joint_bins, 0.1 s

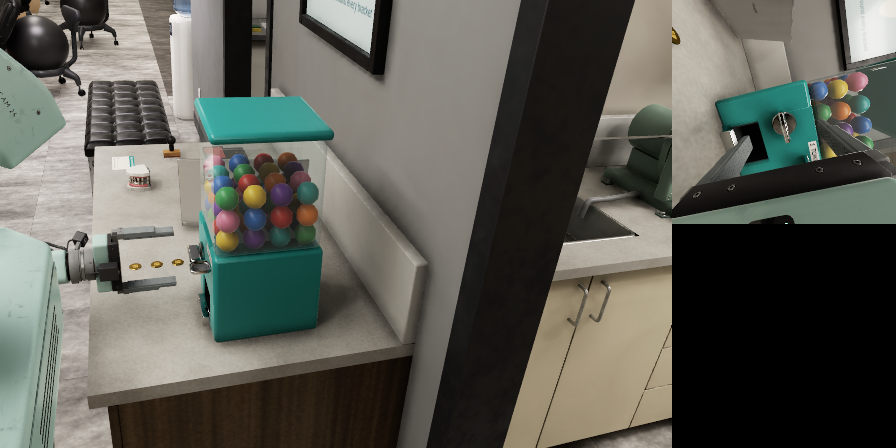R joints -20 33 8 -11 -89 -32 -146, 753 -235 134, 0 -100 0, 0 0 100, 110. Torso joints 154. Base. Camera -365 -168 810, 83 -32 -47, -32 -94 8

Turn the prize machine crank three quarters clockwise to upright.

130 128 129 128 126 129 129 162 128 128 128 128
